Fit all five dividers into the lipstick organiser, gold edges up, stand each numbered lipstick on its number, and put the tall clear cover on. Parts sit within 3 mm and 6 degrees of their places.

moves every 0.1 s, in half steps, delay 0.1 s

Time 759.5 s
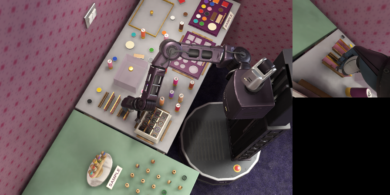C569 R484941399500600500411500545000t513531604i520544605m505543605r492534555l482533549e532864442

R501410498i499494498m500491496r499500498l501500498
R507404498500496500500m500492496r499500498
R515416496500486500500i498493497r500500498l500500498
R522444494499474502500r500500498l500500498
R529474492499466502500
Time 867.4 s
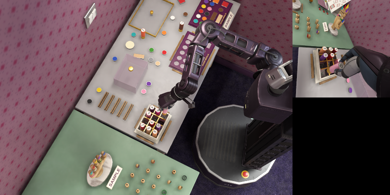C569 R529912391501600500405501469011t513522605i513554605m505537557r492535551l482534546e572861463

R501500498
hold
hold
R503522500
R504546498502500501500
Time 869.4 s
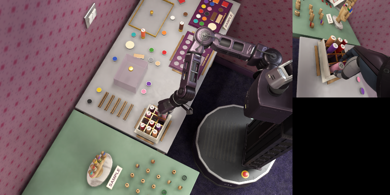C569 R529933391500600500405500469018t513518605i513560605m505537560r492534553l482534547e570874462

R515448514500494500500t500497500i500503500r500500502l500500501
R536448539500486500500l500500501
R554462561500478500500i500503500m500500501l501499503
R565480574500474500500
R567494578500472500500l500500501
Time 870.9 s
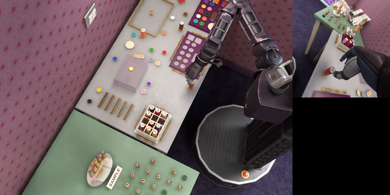C569 R564924433499600499433499426023t513515605i513564605m505537562r492534555l482533550e613869507

hold
hold
R500500500
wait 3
R502518497
R504534498
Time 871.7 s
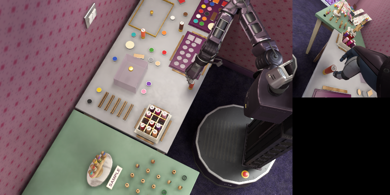C569 R564925434500600500433500426023t513515605i513564605m505537562r492534555l482533550e613869508

R504542498
R501538498t500505500i500495500
R500528497
R500516497t500505500i500495500
Rt500504500i500495500
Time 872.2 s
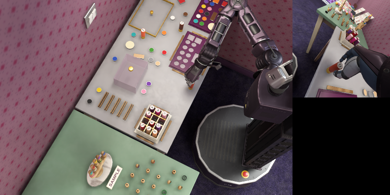C569 R565934434500600500433500426018t513518605i513560605m505537562r492534555l482533550e612874508

Rt500504500i500495500
Rt500504500i500495500
Rt499504500i500495500
Rt500503499i500496499l500500499
R501484498t500507498i501492498m500500498r500500498l500500498
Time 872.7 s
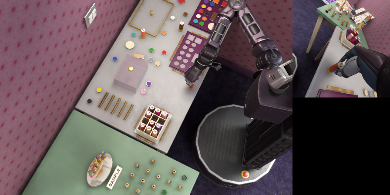C569 R565934434500600500433500426011t513523605i513555606m506537562r492534555l482533550e612875508

R501458498t501508497i501492497m500500497l501500498
R498426496t501509498i501492498r500500497l501500498e507456498
R493402490503502500500t501507498i501493498m500500497l501500498
R480402470503508500500t501507499i501494499r500500498l500500498
R459420444500514500500t500506499m500500497r500500498l500500498
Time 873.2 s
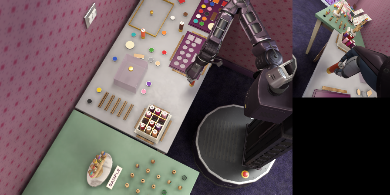C569 R564921433500600500433500426010t513523604i513554605m506537559r492534553l483533548e613867507

R440446423500522500500
R432468411500526500500r499501499l500501499e403456422
R427484408500528500500i501494498e405464414
R427494408499528502500t501505499e412476407
R428500406499528502500
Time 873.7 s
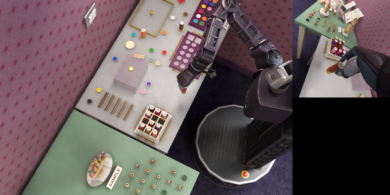C569 R550908415501600501420501440010t513523604i513554606m506537556r492534550l482534546e593855491

R428502406499528502500i500495499m500500501
R430502407499528502500
R428502409500526503500
R440510423500522503500
R460522450500514503500
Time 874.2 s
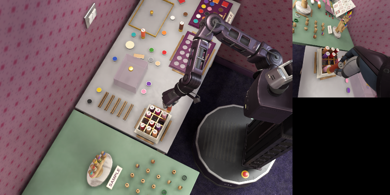C569 R532908391501600500408501461011t513523605i513554606m506537557r491535550l482534546e575854464

R481524476499508502500
R491516488500504500500
R496508495
R498504496500502503500
hold
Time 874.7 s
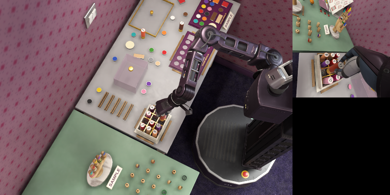C569 R526912384501600501405501468011t513523605i513554606m506537557r491535550l482534546e571857454

R501500498500500500500
hold
hold
R500522500
R500546500
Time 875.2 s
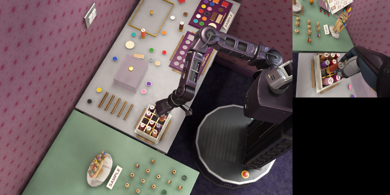C569 R525913383500600500405500468011t513523605i513554606m506537557r491535550l482534546e571857454

R502566501
R500570500
R503564500
R501550498
R501534498
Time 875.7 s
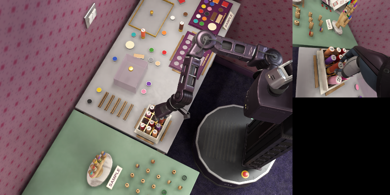C569 R525928384500600500405500468011t513523605i513554606m506537557r491535550l482534546e569866454

R501522498t500504499i501496499
Rt500501500i500499500
Rt500499500i500501500
Rt500497500i500504500
R500498500t500495500i500505500
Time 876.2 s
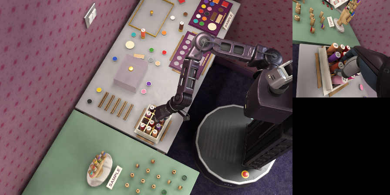C569 R525933384500600500405500468012t513522605i513555606m506537557r491535550l482534546e568869453

hold
R501498498t500498500i500503500m500500502r500500502l500500501
Rm500500504l500499502
R503484500t500501500l500499503
R500456503m500500503r500500502
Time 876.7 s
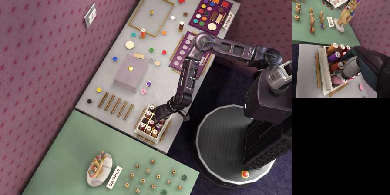C569 R525933384500600500405500468019t513518605i513561606m506537559r491534552l482534547e568869453

R495440526500504500500t500497500i500503500l501499502
R490446563500512500500r500500502l500500501e521460548
R485464596500516500500l500500501e528472569
R483482612500518500500r500500501l500500501e532486577
R481494616500520500500e533496572
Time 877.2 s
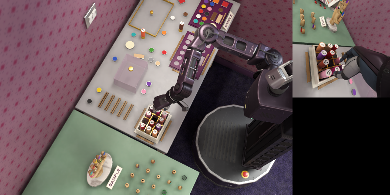C569 R523922395500600500403500475022t513515605i513564606m506537562r491534554l482533549e572861462

R481500616500520500500r500499501
R481500616500520500500
R481500616500518500500
R480498613503518500500
R479498614503520500500
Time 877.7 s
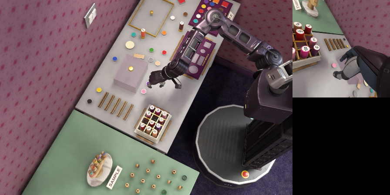C569 R517921425500600499400500491023t513515605i513564606m506537562r491533556l482533550e581862480

R481498616502520501500
R481500616500520500500
R482500614500518500500
R480498613500518500500e530502527
R481498616502520501500
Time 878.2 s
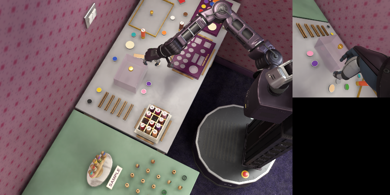C569 R512921455500600500400500508023t513515605i513564606m506537562r491533556l482533550e590864491

R480498613502520501500
R481498616502520501500
R481498616500520500500
R482498614500520500500
R482500611502518501500
